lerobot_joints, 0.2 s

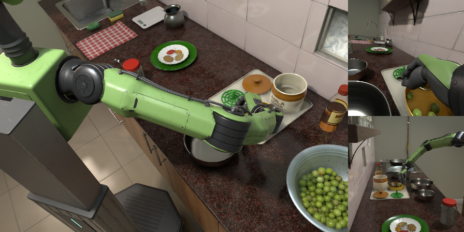R joints -39 78 76 40 91, 386 -482 78, 23 48 -84, 95 8 30, 0, tips 15 42 124, 25 53 126, 6 54 125, -10 42 56. Torso joints 769. Base. Camera -322 -577 894, 57 31 -76, 32 -94 -15
{"j1.pos": -38.9, "j2.pos": 78.1, "j3.pos": 76.0, "j4.pos": 40.3, "j5.pos": 91.4, "grip.pos": 0, "thumb_x.pos": 15.2, "thumb_y.pos": 41.7, "thumb_z.pos": 124.3, "index_x.pos": 24.9, "index_y.pos": 52.9, "index_z.pos": 125.9, "middle_x.pos": 6.3, "middle_y.pos": 53.8, "middle_z.pos": 124.5, "ring_x.pos": -10.0, "ring_y.pos": 42.0, "ring_z.pos": 56.4, "t1.pos": 769.0, "forward.pos": 0.0, "left.pos": 0.0, "turn_left.pos": 0.0}

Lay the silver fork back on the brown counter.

{"j1.pos": -38.9, "j2.pos": 81.3, "j3.pos": 72.3, "j4.pos": 49.9, "j5.pos": 94.7, "grip.pos": 0, "thumb_x.pos": 17.2, "thumb_y.pos": 60.1, "thumb_z.pos": 116.8, "index_x.pos": 21.9, "index_y.pos": 43.1, "index_z.pos": 122.1, "middle_x.pos": 5.7, "middle_y.pos": 47.6, "middle_z.pos": 121.4, "ring_x.pos": -10.0, "ring_y.pos": 41.4, "ring_z.pos": 56.9, "t1.pos": 768.9, "forward.pos": 0.0, "left.pos": 0.0, "turn_left.pos": 0.0}
